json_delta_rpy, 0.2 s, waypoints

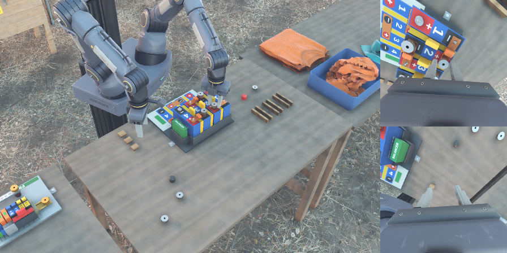R 371 -366 216, 1 0 -100, 34 -94 0, 57. L 514 -50 153, 0 0 -100, 100 6 0, 32. Base. Camera 992 -1107 1213, -34 60 -72, 87 49 0

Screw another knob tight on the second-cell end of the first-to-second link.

{"right": {"position": {"x": -0.1, "y": -0.1, "z": -0.1}}, "left": {"position": {"x": -0.3, "y": -0.7, "z": 0.2}, "rotation": {"roll": 0.1, "pitch": 0.1, "yaw": 0.0}, "grip": 0.00}}
